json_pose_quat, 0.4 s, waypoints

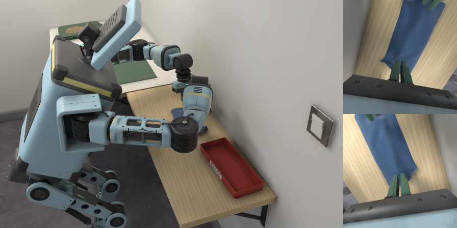R 530 -79 61, -2 17 -99, 98 -17 -5, 7. L 533 75 62, -2 -18 -98, -98 -18 5, 6. Base. Camera 119 -1259 936, 21 81 -55, 96 -28 -5
{"right": {"position": [0.530, -0.079, 0.061], "rotation": [0.071, -0.764, -0.640, -0.048], "gripper": 0.007}, "left": {"position": [0.533, 0.075, 0.062], "rotation": [0.075, 0.767, -0.635, 0.050], "gripper": 0.006}, "base": [0.000, 0.000, 0.000]}

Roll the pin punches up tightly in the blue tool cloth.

{"right": {"position": [0.507, -0.069, 0.045], "rotation": [0.002, -0.711, -0.703, -0.001], "gripper": 0.008}, "left": {"position": [0.510, 0.064, 0.046], "rotation": [0.005, 0.716, -0.698, 0.005], "gripper": 0.008}}
